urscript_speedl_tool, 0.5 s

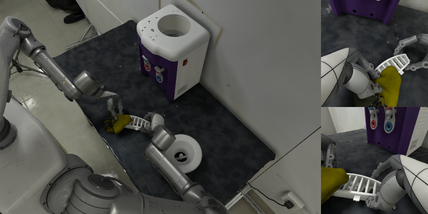R -65 1059 547, -54 82 18, 31 0 95, 40, tips 14 21 134, 25 79 136, 7 76 135, -11 72 131. L -190 1030 578, 27 69 -67, -51 -50 -71, 5, tips 15 -32 136, 26 -52 135, 9 -55 137, -11 -45 128. Base. Camera 1088, 1 85 52, 100 -1 0

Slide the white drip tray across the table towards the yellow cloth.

speedl(in_tool([0.000, 0.000, 0.000, 0.00, 0.00, 0.00]), a=5) # right
rq_move(193) # right
set_thumb([0.000, 0.000, 0.000]) # right
set_index([0.000, 0.000, 0.000]) # right
set_middle([0.000, 0.000, 0.000]) # right
set_ring([0.000, 0.000, 0.000]) # right
speedl(in_tool([0.021, -0.015, 0.009, 0.00, 0.00, 0.00]), a=5) # left
rq_move(255) # left
set_thumb([0.000, 0.000, 0.000]) # left
set_index([0.000, 0.000, 0.000]) # left
set_middle([0.000, 0.000, 0.000]) # left
set_ring([0.000, 0.000, 0.000]) # left
set_base([0.000, 0.000, 0.000])
